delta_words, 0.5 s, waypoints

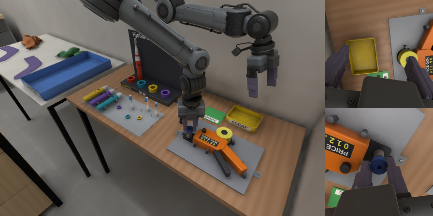R 85 535 516, 0 100 0, -100 0 4, 28. L 333 377 539, 20 95 -23, -83 3 -56, 94. Base. Camera 606, -3 64 77, 100 4 0

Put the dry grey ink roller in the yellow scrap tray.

R up 3 tipaway 0 close 8 L right 0 B500500500
